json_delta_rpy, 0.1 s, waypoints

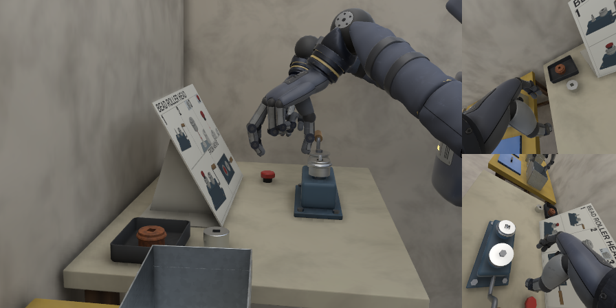R 466 -128 973, 0 0 -100, 43 90 0, 70, tips 15 5 124, 23 89 126, 7 89 125, -10 40 66, -22 39 59. L 482 329 1022, 0 0 -100, -97 -24 0, 64, tips 15 -7 124, 23 -86 126, 6 -87 126, -10 -41 66, -21 -39 60. Camera 465 1237 1215, 11 -97 -22, -99 -12 2

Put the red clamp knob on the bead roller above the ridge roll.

{"right": {"position": {"x": 40.1, "y": -59.3, "z": -9.1}, "rotation": {"roll": -0.1, "pitch": -0.2, "yaw": 20.3}, "thumb": {"thumb_x": 0.0, "thumb_y": -0.4, "thumb_z": 0.0}, "index": {"index_x": 0.0, "index_y": 0.3, "index_z": -0.1}, "middle": {"middle_x": -0.1, "middle_y": 1.4, "middle_z": -0.1}, "ring": {"ring_x": -0.1, "ring_y": -0.1, "ring_z": -0.1}, "little": {"little_x": 0.2, "little_y": 0.0, "little_z": 0.1}}, "left": {"position": {"x": 0.1, "y": -0.1, "z": -0.1}, "rotation": {"roll": 0.0, "pitch": 0.1, "yaw": -0.1}, "thumb": {"thumb_x": 0.0, "thumb_y": -0.3, "thumb_z": 0.0}, "index": {"index_x": 0.4, "index_y": -0.1, "index_z": 0.0}, "middle": {"middle_x": -0.1, "middle_y": -0.1, "middle_z": 0.0}, "ring": {"ring_x": 0.0, "ring_y": 0.0, "ring_z": -0.1}, "little": {"little_x": 0.5, "little_y": -0.1, "little_z": -0.7}}}
